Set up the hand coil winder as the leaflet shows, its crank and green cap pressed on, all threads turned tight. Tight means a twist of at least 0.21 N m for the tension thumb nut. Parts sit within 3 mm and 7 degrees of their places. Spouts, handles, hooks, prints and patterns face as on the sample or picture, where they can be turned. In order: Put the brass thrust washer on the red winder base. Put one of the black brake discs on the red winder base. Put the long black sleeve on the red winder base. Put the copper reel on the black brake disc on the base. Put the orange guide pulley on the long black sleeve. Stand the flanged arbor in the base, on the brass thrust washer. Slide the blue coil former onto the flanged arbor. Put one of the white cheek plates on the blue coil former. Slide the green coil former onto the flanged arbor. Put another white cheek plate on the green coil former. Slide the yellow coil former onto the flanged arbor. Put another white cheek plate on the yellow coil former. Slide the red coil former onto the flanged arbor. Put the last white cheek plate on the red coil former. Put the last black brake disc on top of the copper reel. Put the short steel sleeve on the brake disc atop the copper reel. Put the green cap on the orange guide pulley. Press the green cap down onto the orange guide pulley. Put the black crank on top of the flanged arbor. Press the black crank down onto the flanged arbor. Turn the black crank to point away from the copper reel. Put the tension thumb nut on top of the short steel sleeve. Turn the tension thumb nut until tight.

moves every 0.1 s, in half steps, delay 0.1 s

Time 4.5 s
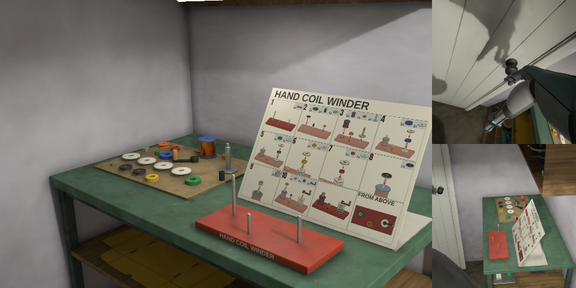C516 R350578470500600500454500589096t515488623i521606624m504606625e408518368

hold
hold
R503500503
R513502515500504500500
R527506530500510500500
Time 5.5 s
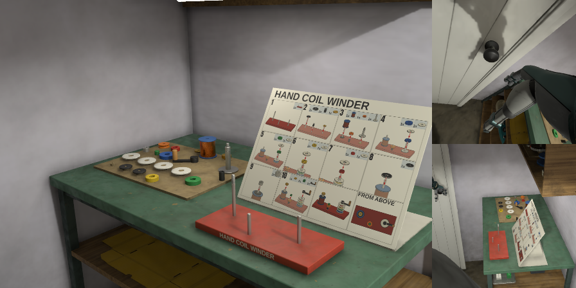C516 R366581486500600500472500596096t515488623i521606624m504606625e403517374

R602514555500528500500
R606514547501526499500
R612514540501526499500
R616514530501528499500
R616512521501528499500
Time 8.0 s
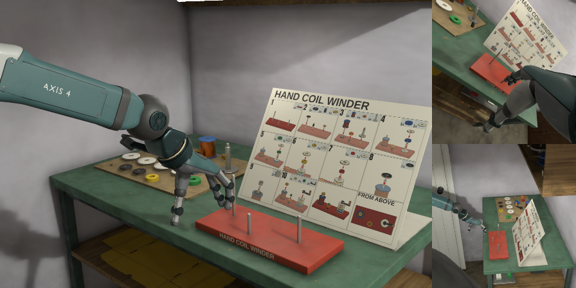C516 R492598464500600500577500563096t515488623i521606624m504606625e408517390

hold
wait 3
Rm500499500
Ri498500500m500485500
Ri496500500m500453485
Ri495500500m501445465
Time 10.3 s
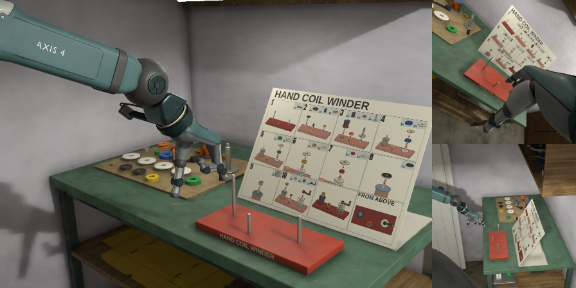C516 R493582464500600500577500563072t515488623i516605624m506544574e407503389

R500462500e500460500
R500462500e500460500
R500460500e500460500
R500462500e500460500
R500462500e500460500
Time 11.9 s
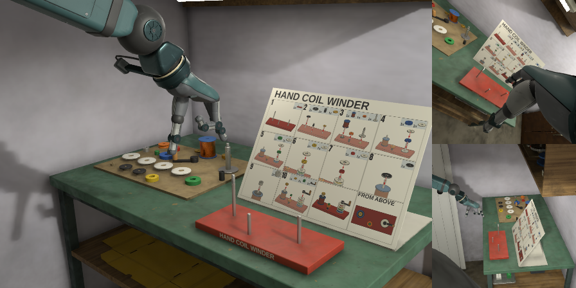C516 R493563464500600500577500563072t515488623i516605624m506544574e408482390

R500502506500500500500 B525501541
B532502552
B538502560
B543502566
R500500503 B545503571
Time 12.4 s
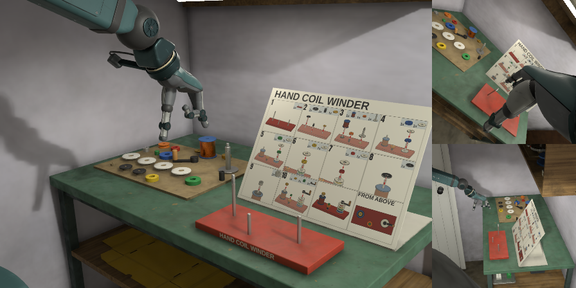C516 R483563492500600500566500575072t515488623i516605624m506544574e412482405

B545503573
B545503571
B542503566
B537502558
B532502549
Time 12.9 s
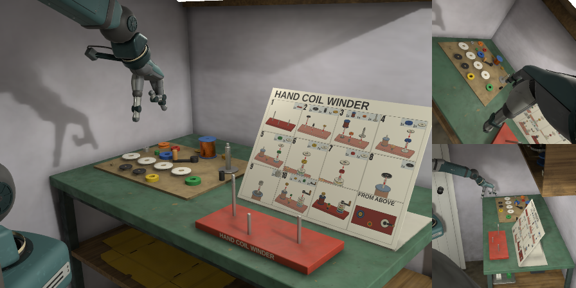C516 R459563534500600500543500590072t515488623i516605624m506544574e414482431

B524501538
R501500497 B516501524
B507501511
R501498498 B507501501
B519500495
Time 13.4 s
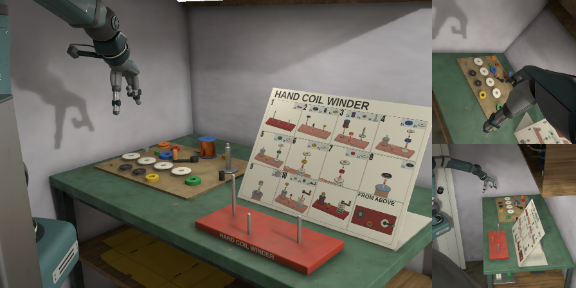C516 R445563551500600500532500595072t515488623i516605624m506544574e413482443

B535500491
B547500489
B554500488
B555500486
B550500487
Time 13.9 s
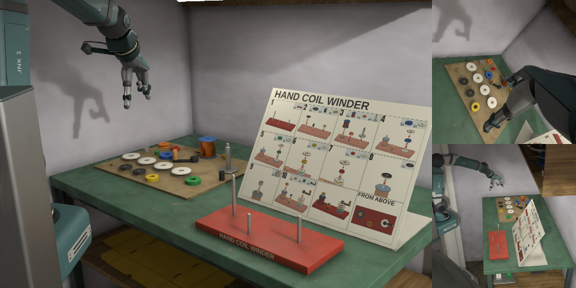C516 R450563573500600500534500594072t515488623i516605624m506544574e416482468

B541500489
B528500492
B512500496
hold
hold
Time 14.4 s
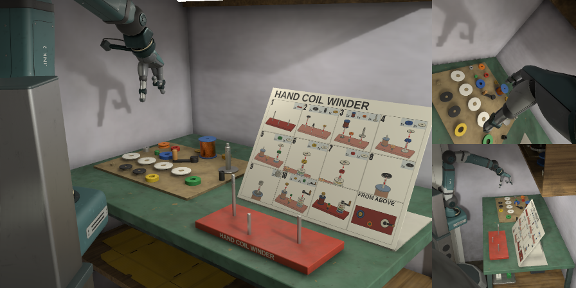C516 R456563588500600500537500593072t515488623i516606624m506544574e418482481

hold
hold
hold
hold
hold
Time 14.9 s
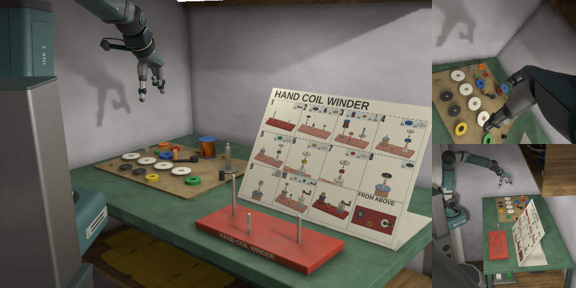C516 R456563587500600500537500593072t515488623i516606624m506544574e418482481

hold
hold
R505504509t500504501i500496501
R513512521t500512501i500489501
R524528538500502500500t500512501i500488501
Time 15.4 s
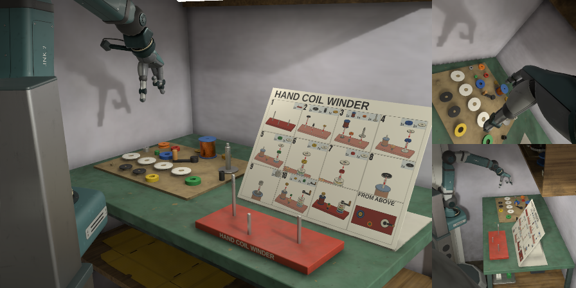C516 R457564588500600500537500593068t515490624i516603625m506544574e418483482

R530542551t500512499i499487495
R534554558500502500500t500510494i500487488
R538560563t500512486i501487483
R539564565502502499500t500511484i501489487
R540566567502502499500t501510488i500497494
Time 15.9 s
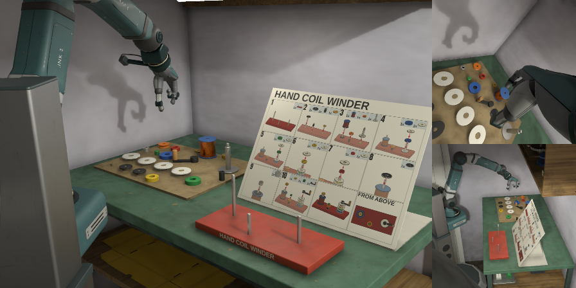C516 R465577604500600499538500592035t516511615i516579611m506544574e425487499

R539564565502502499500t500505494i500497499
R541564564t500503498i500497500
R541564564502502499500i500499499
R539564565t501506499i501496499m500500499
R536564564502502499500t500502500i500499500m500499500
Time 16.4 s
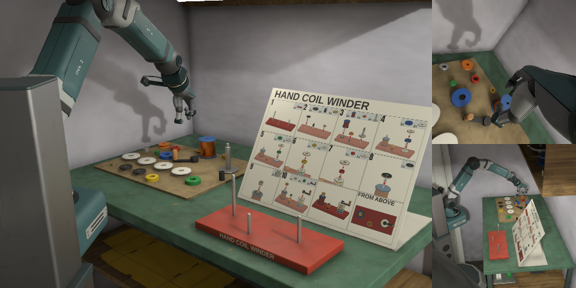C516 R476595622500600499540501592026t516518607i516574607m506544574e435500520

R536566562t500503499i500496499m500500499
R532566552502502499500t500499500i500501500m500500501
R527562542
R517548526
R508534512i500501501
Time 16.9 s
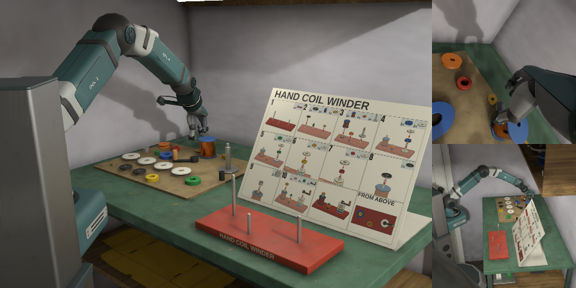C516 R484613636500600500541501591023t516521606i517573607m506544575e443519536

R503516503
R500504500500500500500
hold
R500500500
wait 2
R496516501
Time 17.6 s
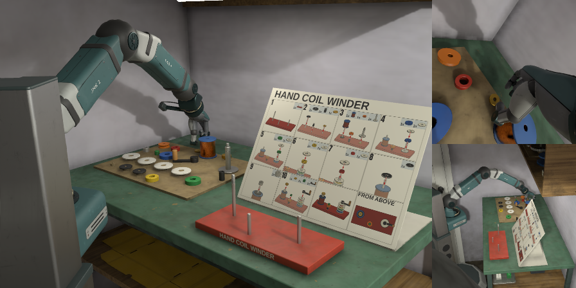C516 R485616637500600500541500591023t516520606i517574608m506544575e444523538

R494532500
R496538501
R498532501
R498518501
hold
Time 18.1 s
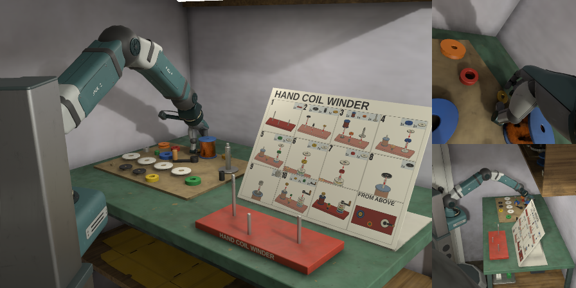C516 R484624637500600500541500591023t516520606i517574608m506544575e444526540

hold
Rt501505500i501495500
hold
Ri500495500
Ri500495500
Rt500502500i500500499
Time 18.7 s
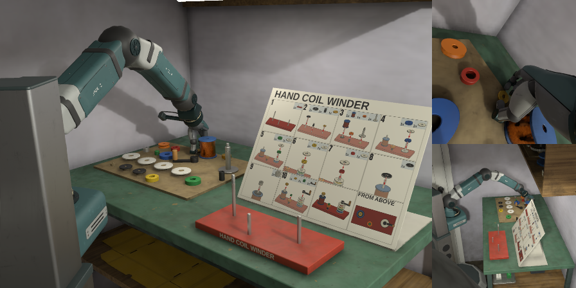C516 R484624637500600500541500591017t517525606i517570608m506544575e444526540

Ri500500499
Rt500503500
Rt500503500
Rt500503500
Rt500503500
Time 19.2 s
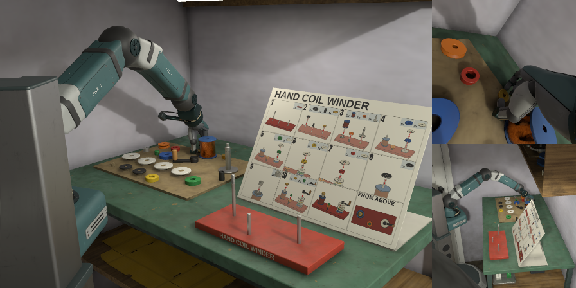C516 R484624637500600500541500591014t517528606i517570608m506544575e444526540

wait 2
Rt500498500i500499500m500500499
Rt500500499i500496499m500500497
hold
Rm500500497
R499500498t500502500m500500497
Ri501496499m500500497
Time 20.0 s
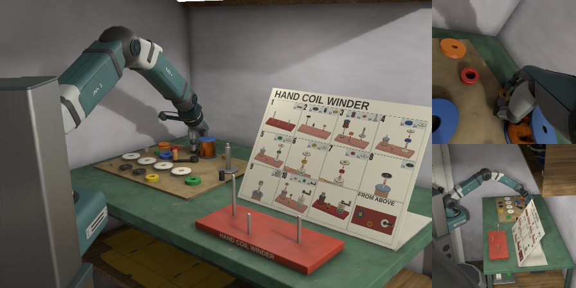C516 R484624637500600500541500591012t517529606i517569608m506544572e444526540

Rm500500497
Rm500500497
Rm500500497
R499498498m500500497
R499484498m500501498
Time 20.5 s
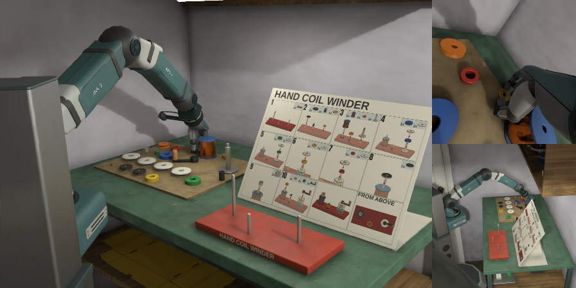C516 R484624637500600500541500591011t517530606i517569608m506544567e444526540

R499464498
R500434500t501502499
R500414500i500497499
R500412494
R499422485t500503499
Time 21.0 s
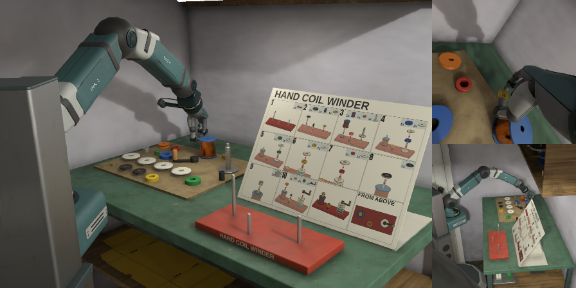C516 R484611637500600500541500591012t518529606i518567608m506545565e443520536

R502448468500502500500
R505476446500504500500
R510490418500508500500
R515496400501512502500
R518496392501514502500
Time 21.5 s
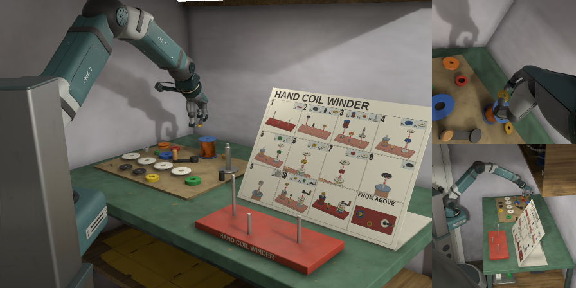C516 R485599625500600501544499590012t518529606i517567607m506545565e441507526

R523498393501516502500
R527498394501518502500
R529498393501518502500
R533498392501520502500
R536498393501522502500
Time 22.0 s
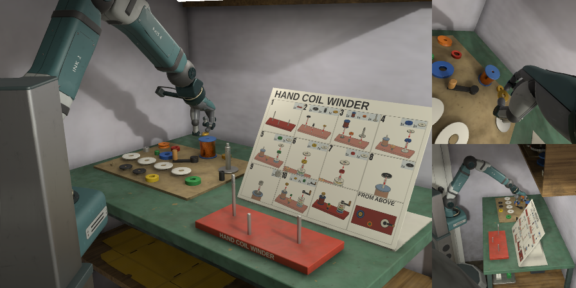C516 R491598595499600503558498582012t518529606i517567607m506545565e438494509

R538498394501524504500
R538496394501524504500
R540496394501526502500
R543498395501528502500
R543498395501528504500
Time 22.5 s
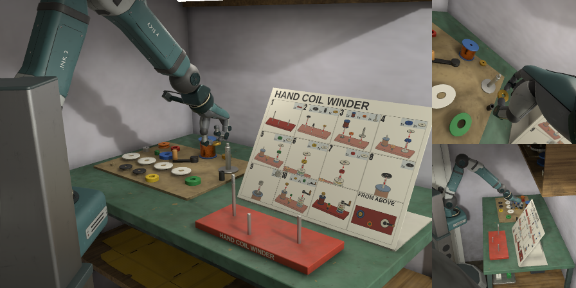C516 R500597567497600506575498566012t518529606i517567607m506545565e436488494

R543496395503528501500
R544498392503530501500
R546498392503532503500
R546496394503532501500
R546498394503532501500
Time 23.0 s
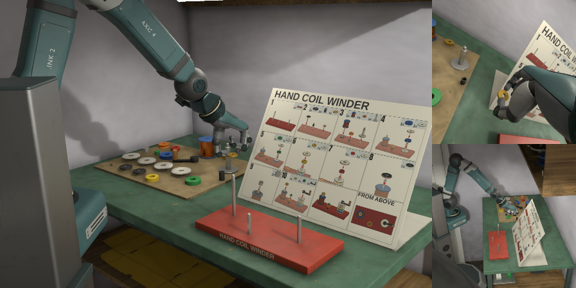C516 R510597539497599510590498543012t518529606i517567607m506545565e433485484

R546498394503534501500
R548498391503534501500
R548496391503534501500
R546496392503534501500
R548496391503532501500
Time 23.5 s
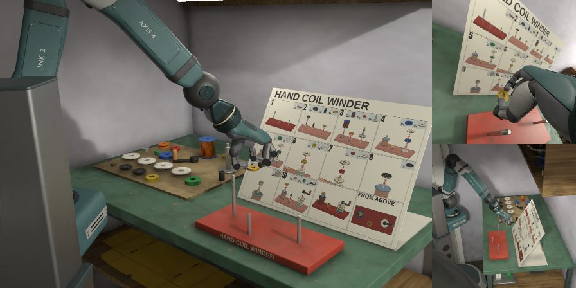C516 R521596512499599514599499513012t518529606i517567607m506545565e433484478

R548498393504532499500
R546498394504532499500
R546498394504532499500
R545498396504530499500
R542500406502526499500
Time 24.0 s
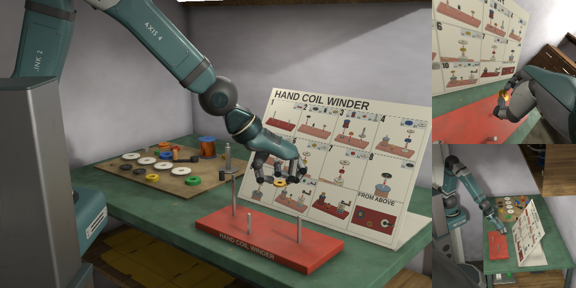C516 R533596485504598518598499482012t518529606i517567607m506545565e437485473

R531506428502518499500
R520512453500512500500
R511508475500506500500
R502502489
hold
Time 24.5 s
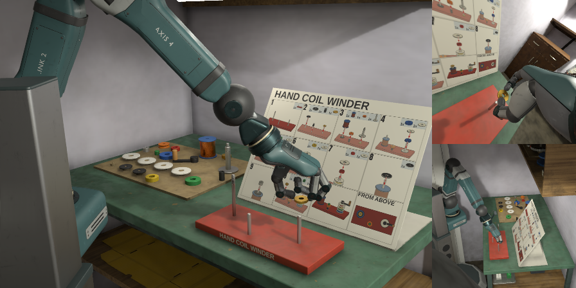C516 R540597469506598519594500467012t518529606i517567607m506545565e443487470

hold
hold
R499522503
R496540506
R497540505
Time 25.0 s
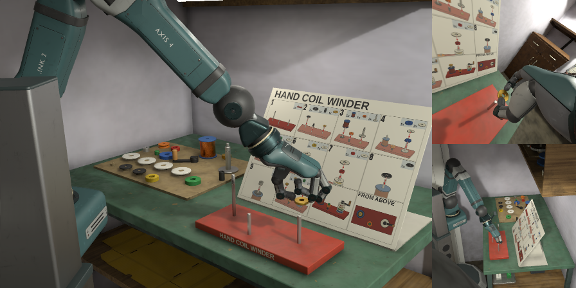C516 R540599469507598519594500467012t518529606i517567607m506545565e444488469

R501534502
R500534500
R500536500
R500546500
R502554499
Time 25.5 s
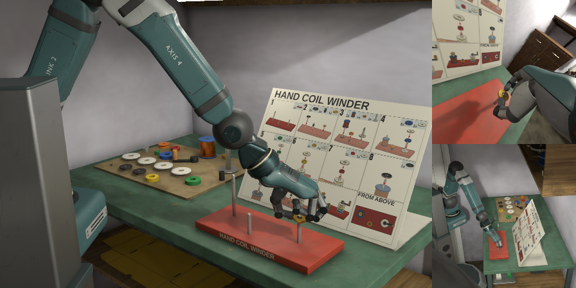C516 R540609469507598519595500467011t518529606i517567607m506545565e452491469

R502550499t499504498i500498500
R500538500t500503499
R500520500t500501500i500499500
R500508500t500499500i500501499
Rt500496500i500503499
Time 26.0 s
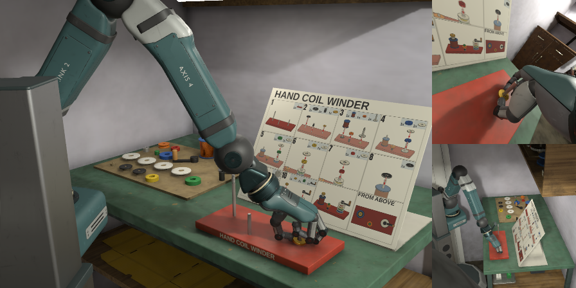C516 R540620469507598519595500467011t518530606i517567608m506545565e460495468

Rt499494502i499506500
Rt499492500i499506500m500499504
Rt499494501m500500506
Rt500496499i500501500m500500506
R500498500t500499500m500500505
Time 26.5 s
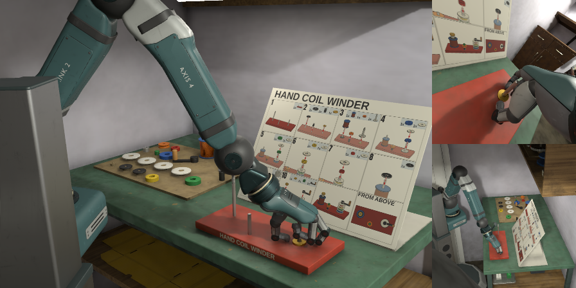C516 R540621469507598519594500467022t517521607i517573607m506544568e460496468

R500486500m500499504
R500472500
R500452500
R501436502
R500430500
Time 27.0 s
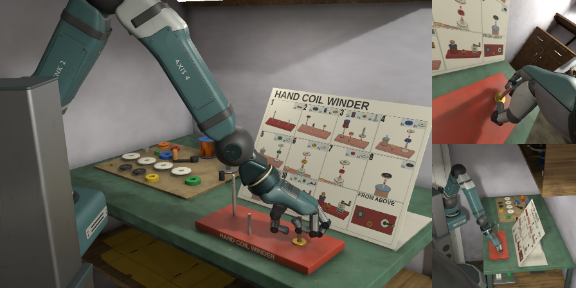C516 R540614469507598519594500467023t517520607i517573607m506543574e456493469

R500434500
R500448500
R501466502
R501484502
hold
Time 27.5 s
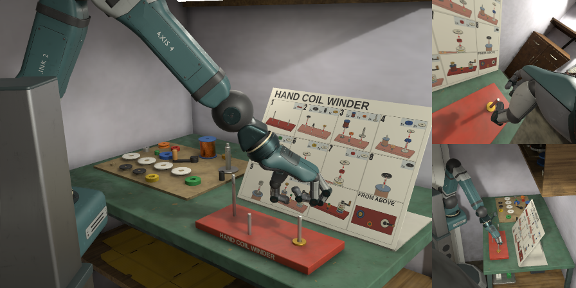C516 R540599469507598519594500467023t517520607i517573607m506543574e444487469

hold
Ri500500501
Rt500499504i500504506m500500504
Rt501491513i501514515m499504522
Rt500479517i502525516m498525543
Rt500472512i504527509m500549544
Rt500478504i506514502m501557527
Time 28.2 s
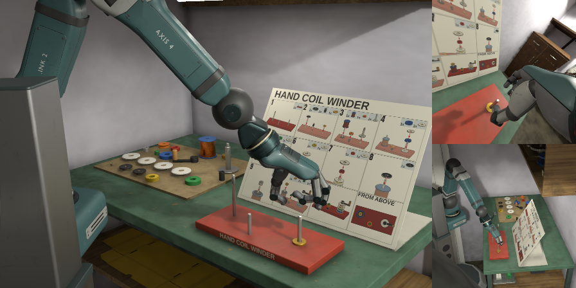C516 R540599469507598519595500467042t518511619i517588623m505547598e444487470

Rt498489499i506507499m502537508
Rt498495499m501520501
Rt498497499
Rm500504500
hold
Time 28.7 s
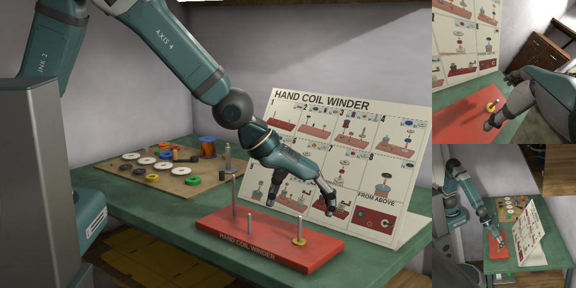C516 R540599469507598519595500467096t515488623i524606624m506605626e444487470

hold
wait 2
R500484500t500506501i500495501m500497500
R497468503500498500500t500517502i500484502m500488500
R489448512498496501500t500516501i500484501m500488500
R482438523498492501500t500513500i500488500m500488500
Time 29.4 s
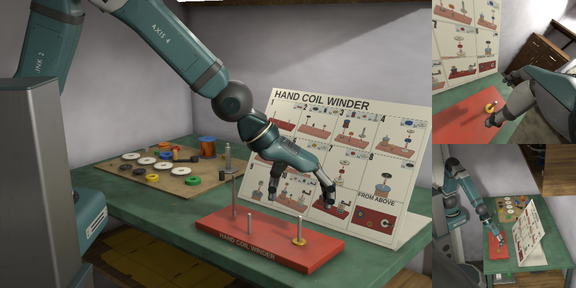C516 R539594470506598519595500468084t515498625i524595626m506599625e441486470

R467444541498488501500t500511500i500490500m500488500
R453460556498484501500i500495500m500488500
R445480567497480499500t500507500i500495500m500490500
R441496575496476501500i500496500m500495500
R440504579496474501500t500502500i500499500m500499500
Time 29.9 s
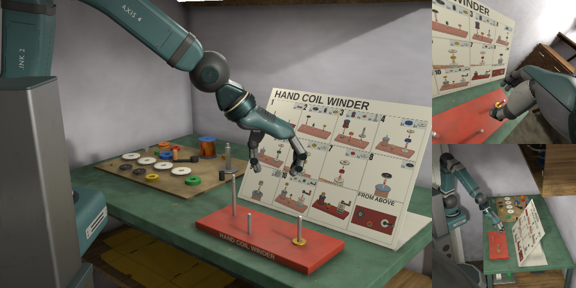C516 R528583483504598517598499482055t515513624i524583626m506582625e425483472

R439508582496474501500t500506500i499497500m500498500
R437510582498472501500t500501500i500499500
R437508582497470499500t500505499i500496499m500496499
R437508582497470499500t500497500i500499500m501500500
R435508583498468501500m500501500
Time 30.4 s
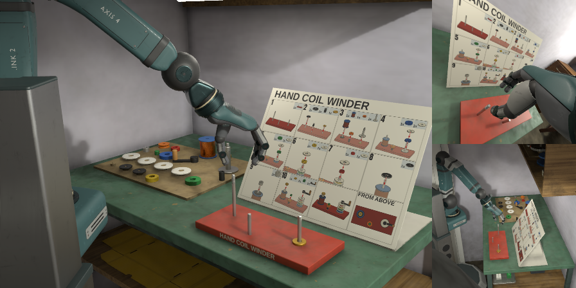C516 R511585504501599514600498509046t515517624i524579625m506578625e414482472

R435510583496468501500
R435510583498468501500
R435508583497466499500
R435508583497464499500
R435510583497466499500
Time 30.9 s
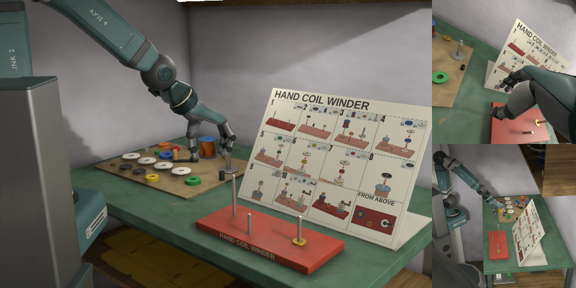C516 R494587524498599510592498539051t515514624i524580626m506580625e409482469

R433510584498466501500
R431508584497464499500
R431508584499464498500
R431510584499466498500
R431510584497466499500
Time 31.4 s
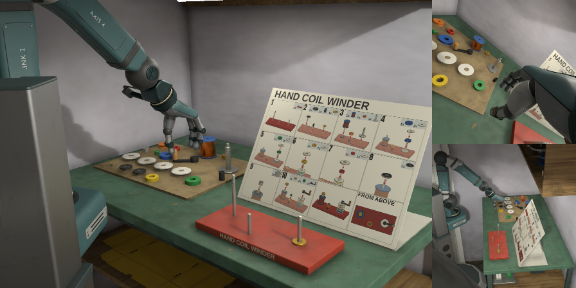C516 R477589545497600506574498567051t515514624i524580626m506580625e412482470

R431508584499466498500
R431508583499468498500
R430508581499468498500
R430510581499470498500
R430514581499470498500
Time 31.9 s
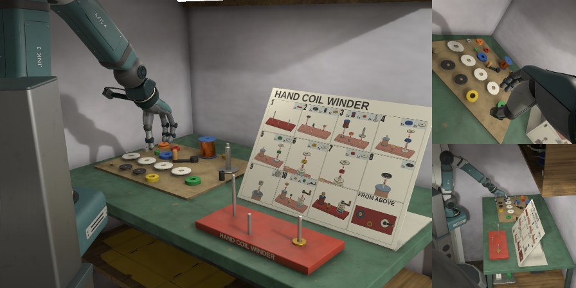C516 R460592566498600503550498586051t515514624i524580626m506580625e417482477

R432520580499472498500
R438534572499476498500
R447550560501480497500
R462562543502486499500
R475568525500492500500
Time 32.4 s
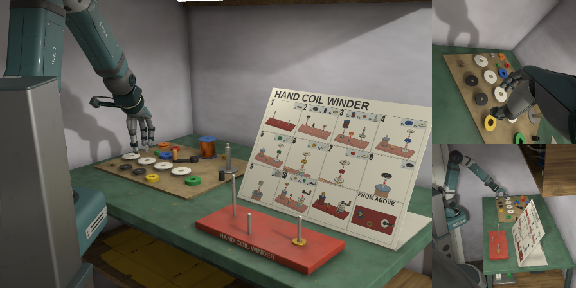C516 R445601584501600501529499596051t515514624i524580626m506580625e421485493

R486556513
R494538506
R497518503
hold
hold
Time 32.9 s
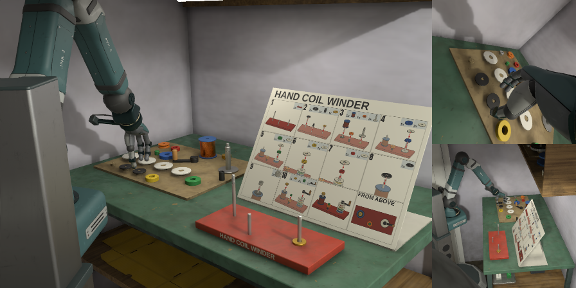C516 R442612586500600501527499596051t515514624i524580626m506580625e423489505

hold
R500516500
R500532500t500505500i500495500m500495500
R500536500
R500528500t500505500i500495500m500495500
R501516497t500504500i500494500m500495500
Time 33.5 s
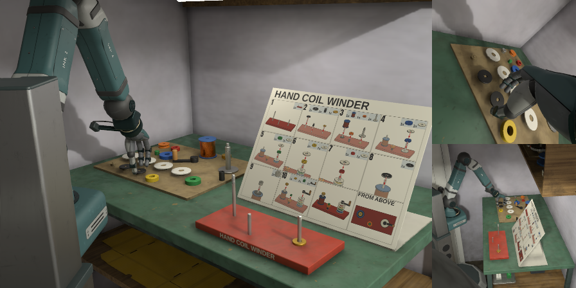C516 R442617587500600501527499596044t515517624i524576626m506576625e424492510

Rt500504500i500494500m500495500
Rt500504500i500494500m500495500
Rt500504500i500497500m500495500
Rt500501500m501500500
Rt500506499i500496499m500498499
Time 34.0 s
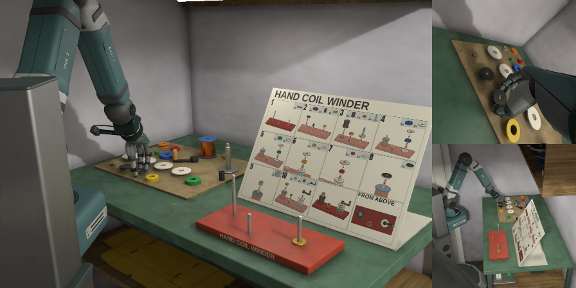C516 R442619586500600501527499596035t516520625i524570626m506570626e425492511

Rt500512497i499494498m500496498
Rt501516497i499492498m500493498
Rt501515497m500494498
Rt501515497i499492498m500493498
R500498500
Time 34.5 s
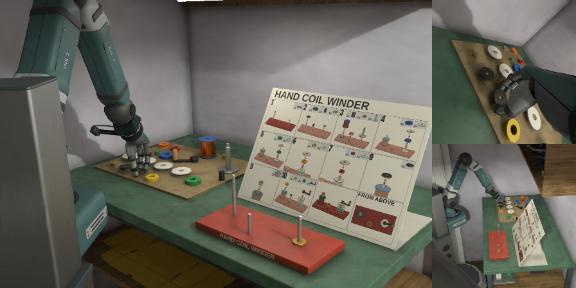C516 R442619586500600501527499596033t515521624i524569625m507570625e425492511

R500486500
R502470499
R509456489502502499500t501510498i500495500m500495499
R521450474500506500500t500505499i500496500m500496500
R536454456500512500500t499495503i501500502m500499502
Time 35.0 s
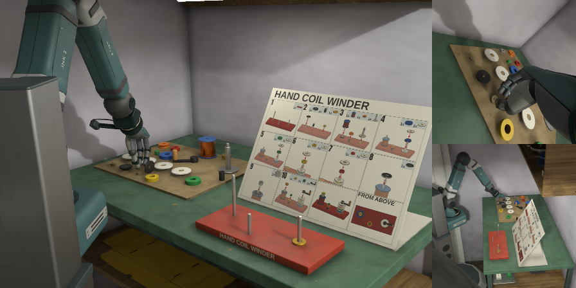C516 R443613585501600502528498596011t516536622i523561624m506563623e424490506

R530474464500510500500t499495503i501500501m500499502
Rt499497502i501499501m500498501
R504500499t500503500i500496500m500496500
Rt500504500i500496500m500495500
Rt500504500i500495500m500496500
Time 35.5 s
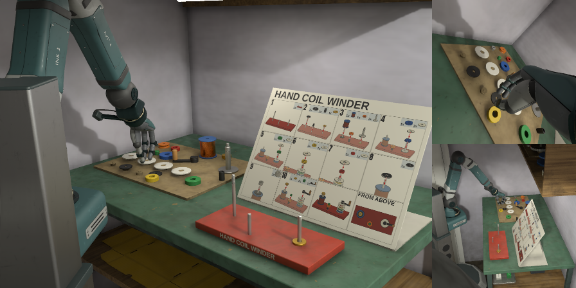C516 R448607579501600502534498594011t515533624i524558625m506559625e423486497

R500500500t500503500i500495500m500496500
Rt500503500i500495500m500495500
Rt499503500
R508514510500502500500t499503500m500496500
R520532521498504501500t500504500
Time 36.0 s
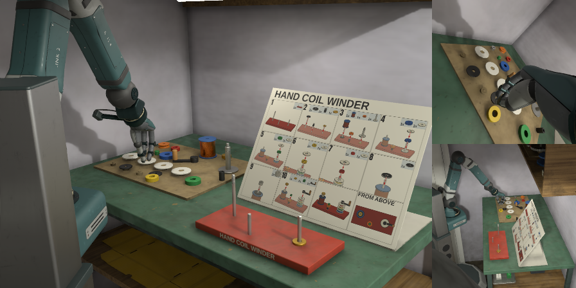C516 R448607579501600502534498594000t515538624i524551625m506552625e423486497

R525542525t500504500
R524544521498502501500t500502499i499498499m500498499
R515538514t501507498i499496499m499496498
R508532506500502500500t500504499i499497500m500497499
R510520499t500503499m500498499
